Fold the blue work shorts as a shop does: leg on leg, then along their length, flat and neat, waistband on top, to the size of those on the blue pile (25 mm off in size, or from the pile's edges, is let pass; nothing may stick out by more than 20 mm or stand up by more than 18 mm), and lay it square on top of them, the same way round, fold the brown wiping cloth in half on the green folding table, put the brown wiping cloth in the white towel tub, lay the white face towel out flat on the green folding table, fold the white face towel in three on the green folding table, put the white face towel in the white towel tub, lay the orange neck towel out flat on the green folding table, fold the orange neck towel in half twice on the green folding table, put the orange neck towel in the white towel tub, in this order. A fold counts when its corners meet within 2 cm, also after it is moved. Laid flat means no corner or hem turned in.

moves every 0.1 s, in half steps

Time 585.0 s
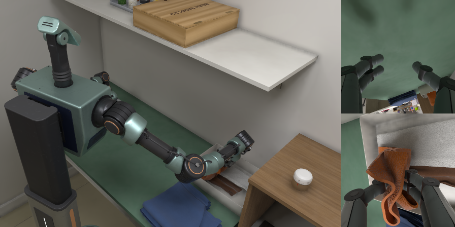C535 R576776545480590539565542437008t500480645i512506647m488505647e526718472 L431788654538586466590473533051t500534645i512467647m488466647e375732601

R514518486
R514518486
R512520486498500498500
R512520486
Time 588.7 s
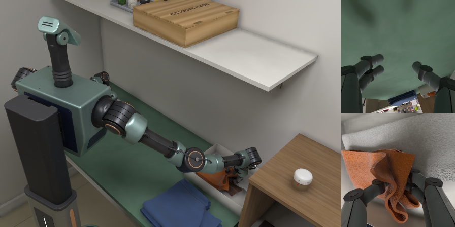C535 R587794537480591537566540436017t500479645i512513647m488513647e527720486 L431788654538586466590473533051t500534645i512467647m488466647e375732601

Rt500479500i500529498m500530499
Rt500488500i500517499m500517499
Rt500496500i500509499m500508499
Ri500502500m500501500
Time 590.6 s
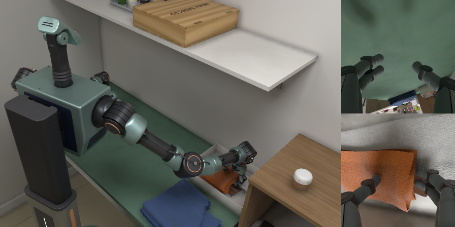C535 R588793536491596526569525433061t500460645i512538647m488538646e525722481 L431788654538586466590473533051t500534645i512467647m488466647e375732601

R502496494496500496500
R502494494496500496500
R504494492496500496500
R504494494496500496500
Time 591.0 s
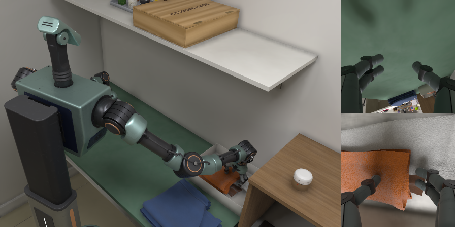C535 R589793535494597523570520432061t500460645i512538647m488538646e525722481 L431788654538586466590473533051t500534645i512467647m488466647e375732601

R502494494498500496500
R502494494498500496500
R504496492
R502496494498500498500
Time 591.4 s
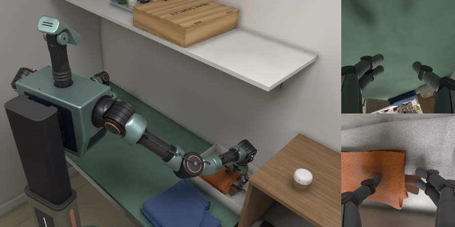C535 R591792533497598521571517431061t500460645i512538647m488538646e525722481 L431788654538586466590473533051t500534645i512467647m488466647e375732601

R500494494
R500494496
hold
hold
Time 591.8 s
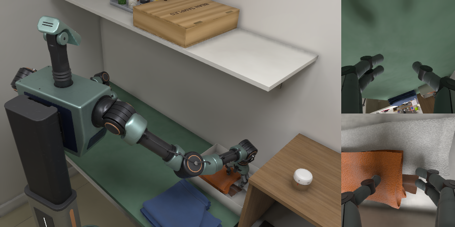C535 R591792533497598520571516431061t500460645i512538647m488538646e525721481 L431788654538586466590473533051t500534645i512467647m488466647e375732601

hold
R496492500
R498486500498500500500
R500478502496500498500
R500472506496500498500
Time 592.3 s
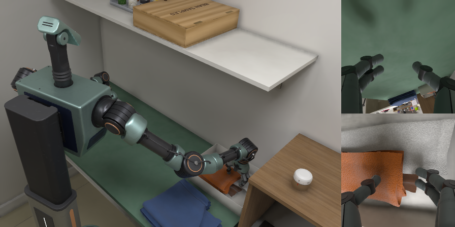C535 R591790533497598519571515431061t500460645i512538647m488538646e525721481 L431788654538586466590473533051t500534645i512467647m488466647e375732601

R502476510496498498500
R504482514496498498500
R506488518494500498500
R508492522492500496500
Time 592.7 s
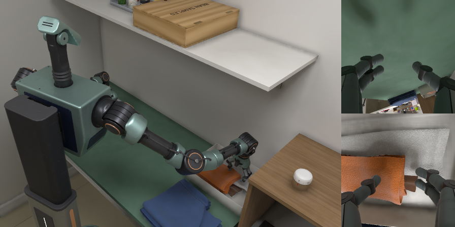C535 R593786536499599515571512431061t500460645i512538647m488538646e526720485 L431788654538586466590473533051t500534645i512467647m488466647e375732601

R507494528492500496500
R509494530494500496500
R509494530494500496500
R510496526494500496500
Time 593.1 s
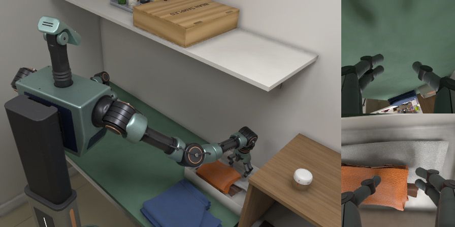C535 R596786542501599510572506431061t500460645i512538647m488538646e526720495 L431788654538586466590473533051t500534645i512467647m488466647e375732601

R508496520
R504496514496500498500
R500496508
hold
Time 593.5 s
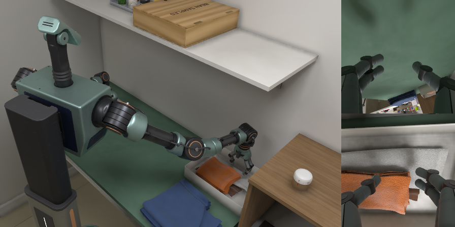C535 R597786546502600507572503431061t500460645i512538647m488538646e527718502 L431788654538586466590473533051t500534645i512467647m488466647e375732601

hold
hold
R498494498
Re502508500 L498496498e500508502
Re502518496 Le500520502
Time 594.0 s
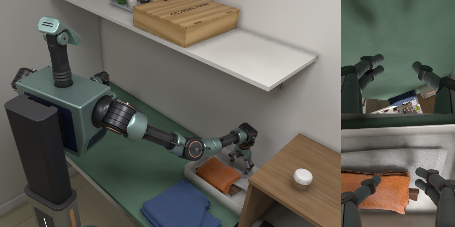C535 R597785546503600507572503431061t500460645i512538647m488538646e527719502 L431788654538586466590473533051t500534645i512467647m488466647e375733601

Re504526494 Le500526502
Re504526494 Le500528504
Re504528494 Le500530504
Re506532496 Le500534506
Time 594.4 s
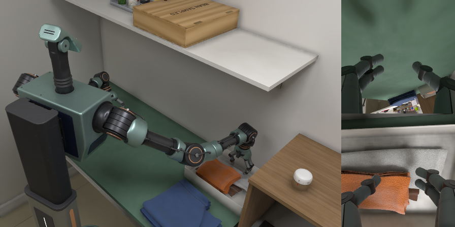C535 R597785546503600507572503431061t500460645i512538647m488538646e528725500 L431788654538586466590473533051t500534645i512467647m488466647e375740601

Re506532496 Le502534506
Re506530498 Le502532508
Re506526500 Le502528508
Re506524500 Le502524508
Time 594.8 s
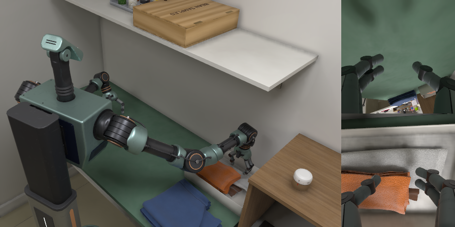C535 R597785546503600507572503431061t500460645i512538647m488538646e529732498 L431788654538586466590473533051t500534645i512467647m488466647e375748602

Re504520502 Le502520506
R496498498e504516502 L498500498e502516506
Re502510504 Le502508504
hold
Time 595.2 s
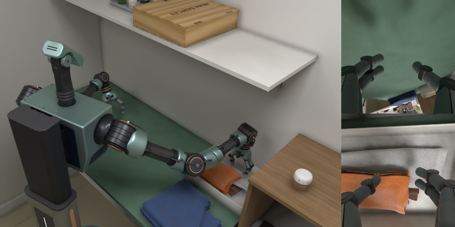C535 R597785546503600507572503430061t500460645i512538647m488538646e530736497 L431788654538586466590473533051t500534645i512467647m488466647e375752603

R498498500 L496498500
hold
hold
hold
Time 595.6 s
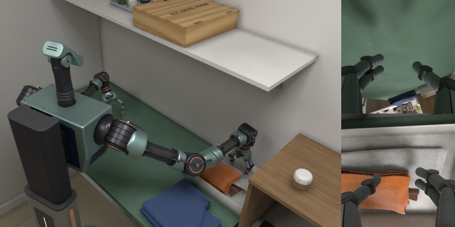C535 R597785546502600507572503430061t500460645i512538647m488538646e530736497 L431788654538586466590473533051t500534645i512467647m488466647e375752603

R498498496502500502500t500505500i500495500m500495500
R498498490506502504500
R500498484508504504500t500501500i500499500m500499500
R502500480510506506500t500505499i500496499m500496499
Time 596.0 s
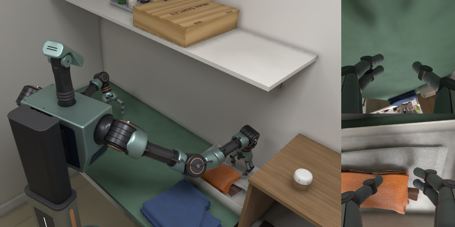C535 R598786544500599512570509429054t500464645i512535647m488535646e530735495 L431788654538586466590473533051t500534645i512467647m488466647e375752603

R502500478512506510500t500501500i500499500m500499500
R500502480512506510500t500508499i500494499m500494499
R496504484514506510500t500500501i500500501m500500501
R494506488514506510500
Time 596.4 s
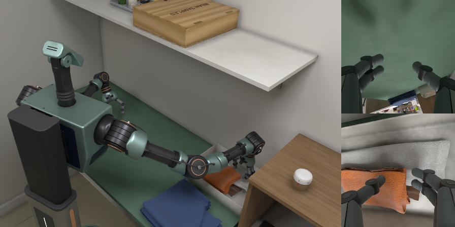C535 R598787540493597522566521428047t500468645i512532646m488532646e532733491 L431788654538586466590473533051t500534645i512467647m488466647e375752603

R494510490514506512500
R492516492514506512500
R492518494512504510500
R492518494510504508500
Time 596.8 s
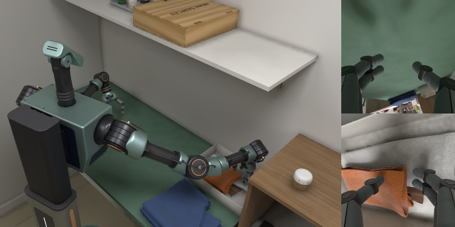C535 R597791539485594531561533428050t500466646i512533647m488533647e532732489 L431788654538586466590473533051t500534645i512467647m488466647e375752603

R494514496508504506500
R496510496506502504500
hold
R496498500
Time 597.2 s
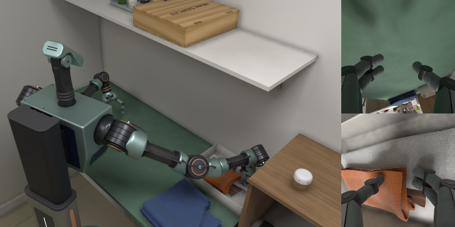C535 R597793539483592535559538428050t500466646i512533647m488533647e532732490 L431788654538586466590473533051t500534645i512467647m488466647e375752603

hold
hold
R494496496502500502500t500496500i500503500m500503500
R492496496504498504500t500488500i500511500m500512500
R490494496504498504500
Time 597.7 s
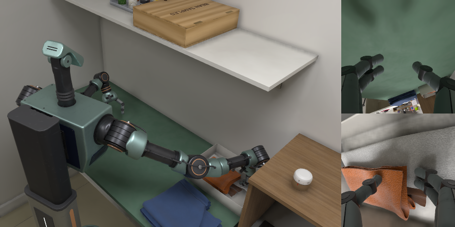C535 R596793539481591536558540429063t500460646i512539647m488539647e532732490 L431788654538586466590473533051t500534645i512467647m488466647e375752603

R488492498504498504500
R486492496504498504500
R486492498504498504500
R484496498
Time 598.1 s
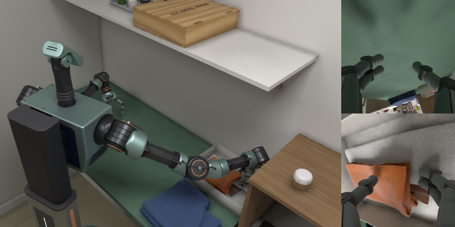C535 R594792538478590538558544431073t500455646i512544647m488545647e532732488 L431788654538586466590473533051t500534645i512467647m488466647e375752603

R484498500500498502500
R484500500
R486500502500498500500
R486502498
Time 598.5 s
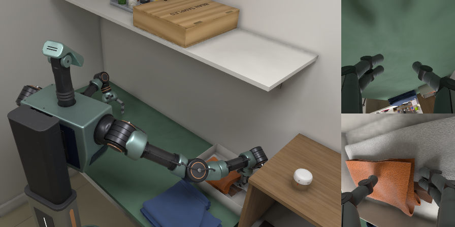C535 R591793539477590538559544432073t500455646i512544647m488545647e531733486 L431788654538586466590473533051t500534645i512467647m488466647e375752603

R488502496500498500500
hold
R494498500
R492498502
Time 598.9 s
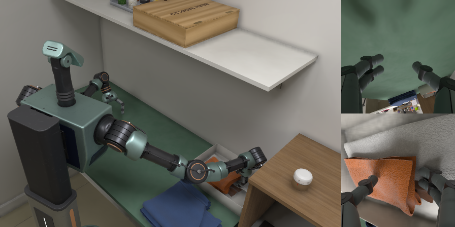C535 R590793538476590537559544432073t500455646i512544647m488545647e531734484 L431788654538586466590473533051t500534645i512467647m488466647e375752603

R490498504
R490496506
R490496506
R492492504
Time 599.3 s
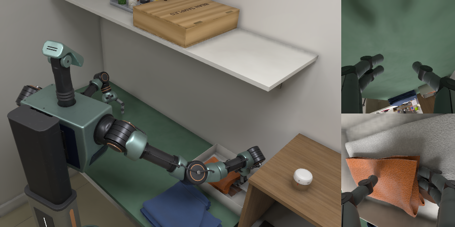C535 R589793540476590537559544432073t500455646i512544647m488545647e530735483 L431788654538586466590473533051t500534645i512467647m488466647e375752603

R494488504
R494486502
R492486502
R494484502
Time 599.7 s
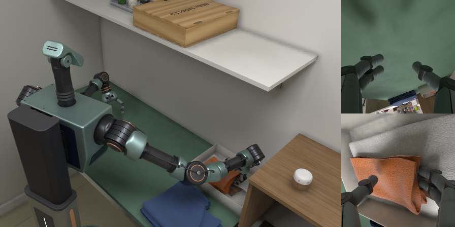C535 R588791540476590537559544432073t500455646i512544647m488545647e530735482 L431788654538586466590473533051t500534645i512467647m488466647e375752603

R494482502
R494484504
R492486502
hold
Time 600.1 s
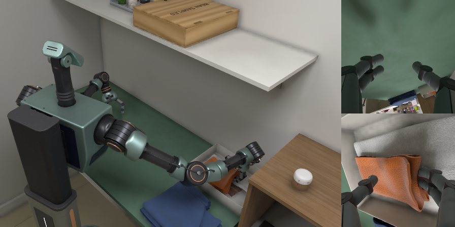C535 R587788541476590537559544432073t500455646i512544647m488545647e531734481 L431788654538586466590473533051t500534645i512467647m488466647e375752603

R496494500
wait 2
Rt500504500i500496500m500496500
hold
R498498498t500504500i500496500m500496500
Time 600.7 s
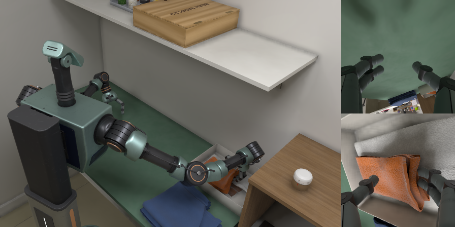C535 R587788541476590537559544432068t500457646i512542647m488543647e531734481 L431788654538586466590473533051t500534645i512467647m488466647e375752603

Rt500504500i500495500m500495500
Rt500505500i500495500m500495500
Ri500495500m500495500
Rt500505500i500495500m500495500
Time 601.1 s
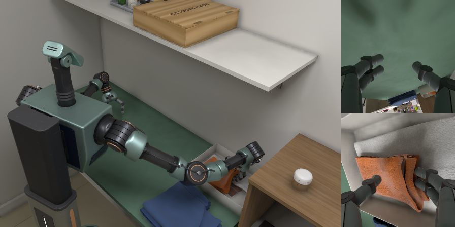C535 R587788541476590537559544432060t500461646i512538647m488538647e531734481 L431788654538586466590473533051t500534645i512467647m488466647e375752603

Rt500505500i500495500m500495500
Rt500505500i500494500m500495500
Rt500506500i500494500m500494500
Rt500506500i500494500m500494500
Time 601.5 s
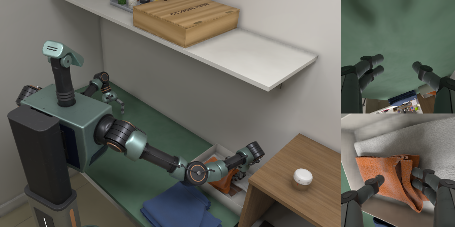C535 R587788541476590537559544432047t500468646i512531647m488532647e531734481 L431788654538586466590473533051t500534645i512467647m488466647e375752603

Rt500506499i500494499m500494499
Rt500506499i500494499m500494499
Rt500506500i500494500m500494500
Ri500495500
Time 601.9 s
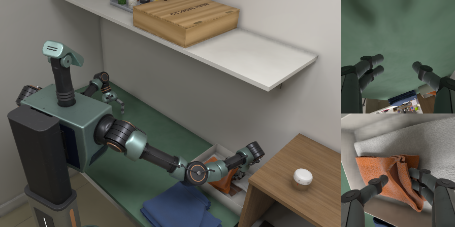C535 R587788541476590537559544432033t500475645i512524646m488525646e531734481 L431788654538586466590473533051t500534645i512467647m488466647e375752603

Rt500505500i500495500m500495500
Rt500505500i500495500m500495500
Rt500505500i500495500m500495500
Rt500505500i500495500m500495500
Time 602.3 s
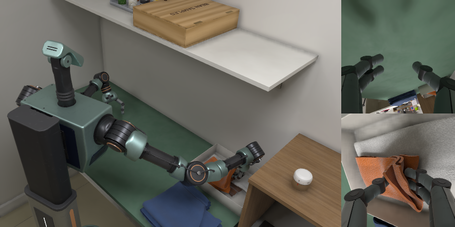C535 R587788541476590537559544432022t500481646i512519647m488520647e531734481 L431788654538586466590473533051t500534645i512467647m488466647e375752603

Rt500505500i500495500m500495500
Rt500505500i500495500m500495500
Rt500505500i500495500m500495500
Rt500505500i500494500m500494500
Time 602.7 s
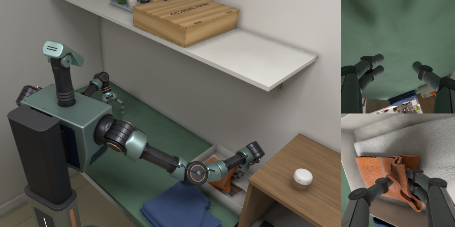C535 R587788541476590537559544432011t500486646i512514647m488515647e531734481 L431788654538586466590473533051t500534645i512467647m488466647e375752603

Rt500506500i500494500m500494500
Rt500506500i500493500m500494500
Rt500507499i500492499m500494499
Rt500503498i500491498m500493499
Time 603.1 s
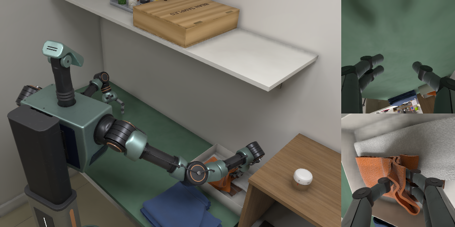C535 R587788541476590537559544432005t500489647i512511649m488510647e531734481 L431788654538586466590473533051t500534645i512467647m488466647e375752603

Rt500502498i500495498m500493499
Rm500493499
Rm500493499
Rt500507497i500493497m500496498
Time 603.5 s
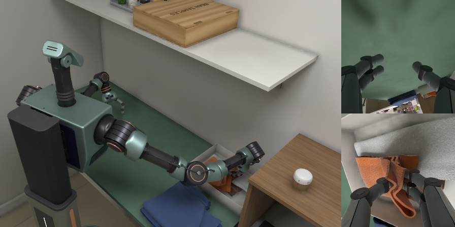C535 R587788541476590537559544432004t500486647i512510648m488506648e531734481 L431788654538586466590473533051t500534645i512467647m488466647e375752603

Rt500514494i500488495m500492495
Rt500520491i500484493m500487493
Rt500521490i500483492m500486493
hold
R498498498
R498500496t500519491
R500500496
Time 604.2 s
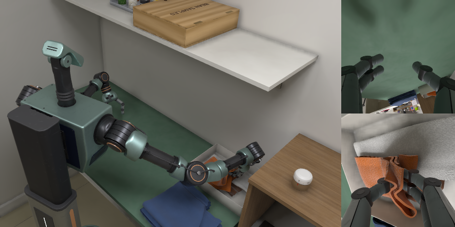C535 R587789541476590537559544432001t500488646i512508647m488506647e531734481 L431788654538586466590473533051t500534645i512467647m488466647e375752603

R500500494
R500500494
R500502494
R500500496
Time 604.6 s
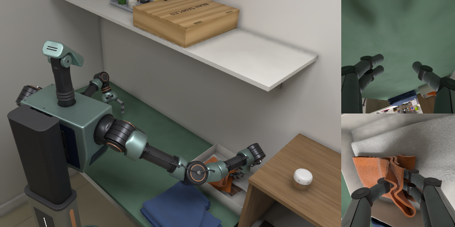C535 R588790540476590537559544432001t500488646i512508647m488506647e531734482 L431788654538586466590473533051t500534645i512467647m488466647e375752603

R500500496
R500500496
R500500496
R500500496
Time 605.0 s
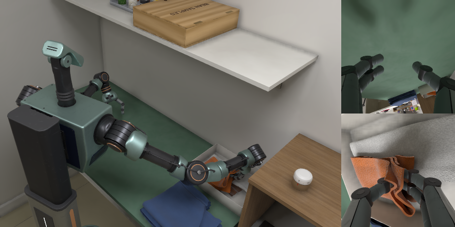C535 R589790539476590537559544432001t500488646i512508647m488506647e531734482 L431788654538586466590473533051t500534645i512467647m488466647e375752603

R500500494
R500502494
R500502494
R500500496496500496500
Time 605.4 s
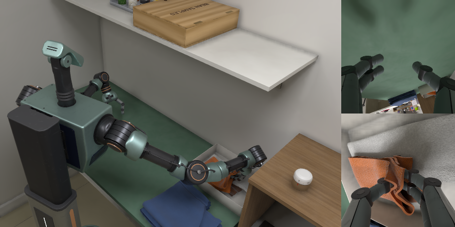C535 R589791538476590538559544432001t500488646i512508647m488506647e531734482 L431788654538586466590473533051t500534645i512467647m488466647e375752603

R500500498492500492500
R498500498492500492500
R498500496492500492500
R498500496492500492500
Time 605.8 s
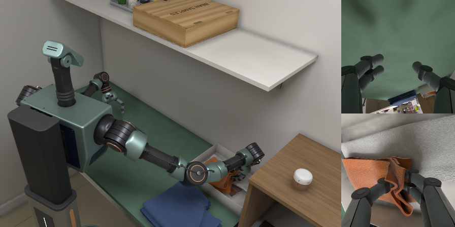C535 R590792538482593532562536430001t500489646i512508647m488506647e530734481 L431788654538586466590473533051t500534645i512467647m488466647e375752603

R500502496492500492500
R500500496490500492500
R500500496490500492500
R500500496492500492500
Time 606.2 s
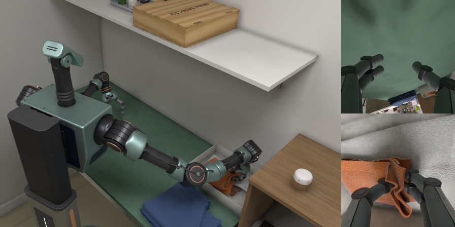C535 R591793537488596525563527428001t500489646i512508647m488506647e530735481 L431788654538586466590473533051t500534645i512467647m488466647e375752603

R500500496492500492500
R500500496492500494500
R498500496496500496500
R498498498498500498500
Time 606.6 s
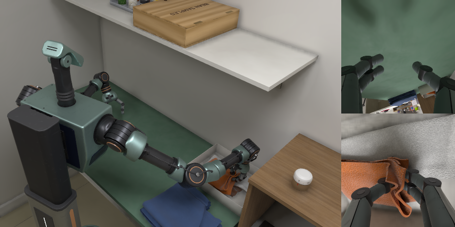C535 R591793536491597521564521427001t500489646i512508647m488506647e529736481 L431788654538586466590473533051t500534645i512467647m488466647e375752603

hold
hold
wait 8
R496494500
R496488500502500500500
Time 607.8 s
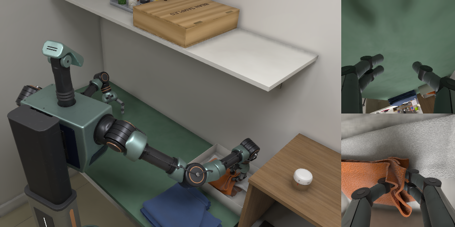C535 R591793536491597521564521426001t500489646i512508647m488506647e529736481 L431788654538586466590473533051t500534645i512467647m488466647e375752603

R496482502504500502500
R494478504504500504500
R494476504504500504500
R492474506506500504500
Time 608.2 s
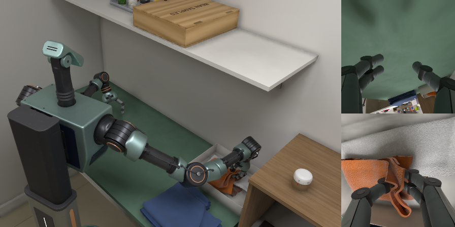C535 R591788538489596524564526427001t500489646i512508647m488506647e530735480 L431788654538586466590473533051t500534645i512467647m488466647e375752603

R492472506506500504500
R490472506506500506500
R490472508508500506500
R490474508508500506500
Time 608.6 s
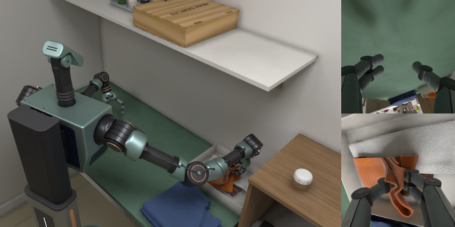C535 R589783539485595529562532429001t500489646i512508647m488506647e531733479 L431788654538586466590473533051t500534645i512467647m488466647e375752603

R490474508508500506500
R488474510508500506500
R488478510508500506500i500484493
R488482508506500506500
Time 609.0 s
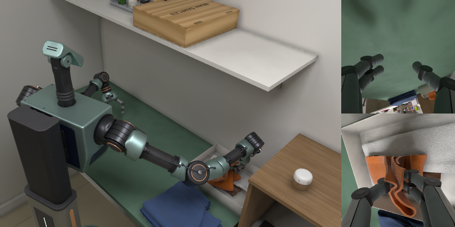C535 R587779542481592533561538430001t500489646i512508647m488506647e532731479 L431788654538586466590473533051t500534645i512467647m488466647e375752603

R490486506504500504500
R492488504504500502500
hold
hold
hold
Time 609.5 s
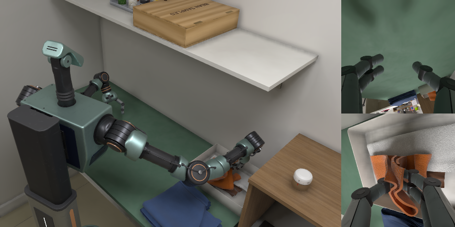C535 R586777543479591536560541431001t500489646i512508647m488506647e532731478 L431788654538586466590473533051t500534645i512467647m488466647e375752603

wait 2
R498498498
R502500496
R504504492498498498500
R506506490
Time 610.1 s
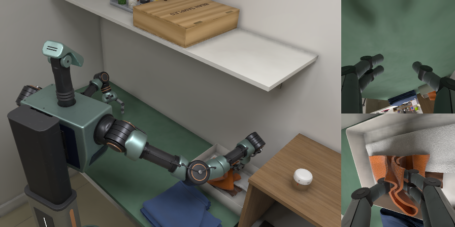C535 R587778542479591535560541431001t500489646i512508647m488506647e532731479 L431788654538586466590473533051t500534645i512467647m488466647e375752603

R508508490498498498500
R508510490
R508510490498498498500
R508510490496498496500
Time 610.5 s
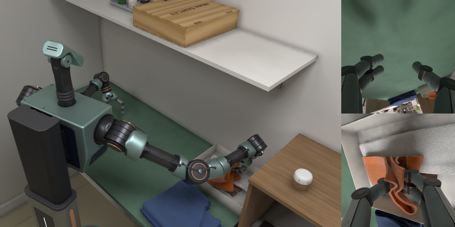C535 R590781540479592533562539432001t500489646i512508647m488506647e532731481 L431788654538586466590473533051t500534645i512467647m488466647e375752603

R508512492
R506512492498498498500
R504514492498498498500
R504514492498498496500
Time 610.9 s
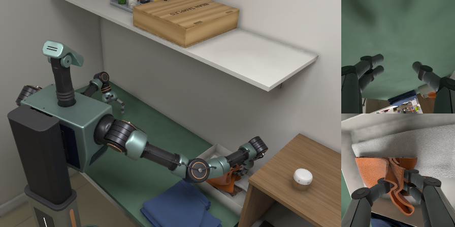C535 R592784538480593531564536432001t500489646i512508647m488506647e532732483 L431788654538586466590473533051t500534645i512467647m488466647e375752603

R506514494498498496500
R504512494498496498500
R500508496
R498504498
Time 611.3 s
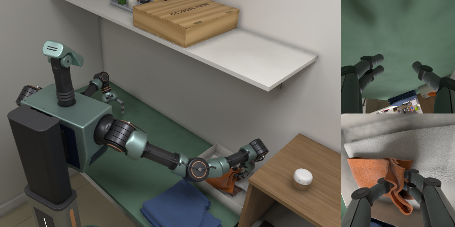C535 R593787537481594530566535433001t500489646i512508647m488506647e532732485 L431788654538586466590473533051t500534645i512467647m488466647e375752603

R498502498
hold
hold
hold
